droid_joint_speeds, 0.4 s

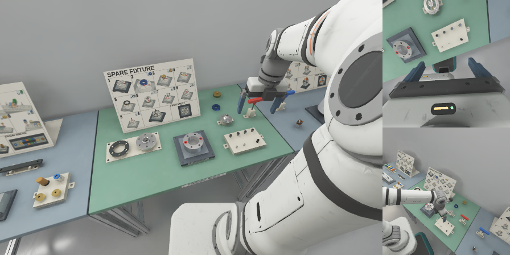R joints 13 -3 117 0 67 -13, 421 -86 1097, 0 0 -100, 0 -100 0, 110. Torso joints 462. Camera 1 150 1489, 65 0 -76, 0 -100 0

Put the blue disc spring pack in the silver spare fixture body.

[-0.04, 0.08, -0.04, 0.00, -0.04, 0.01, 0.36, 0.000]
